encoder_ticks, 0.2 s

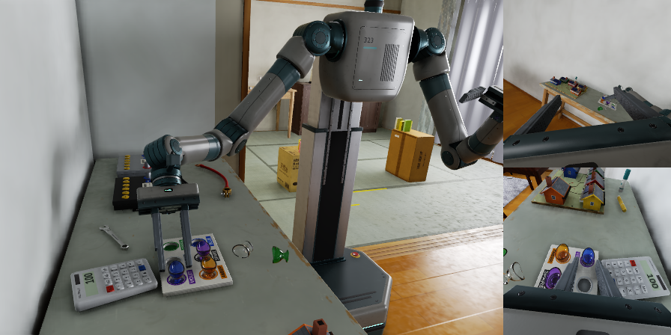R joints 4 40 36 72 60 -65 136, 559 -758 32, 72 0 -69, 0 -100 0, 42. L joints 20 13 -11 124 -107 64 -4, 569 0 327, 38 -92 -7, -83 -37 43, 128. Torso joints 758. Camera 1162 -811 443, -90 31 -32, 31 95 4
2099,2507,2453,2864,2728,1310,3599,42,2277,2201,1922,3460,831,2781,2005,128,758

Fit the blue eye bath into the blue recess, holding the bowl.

2099,2505,2452,2858,2727,1316,3594,42,2277,2201,1922,3460,831,2781,2005,128,758
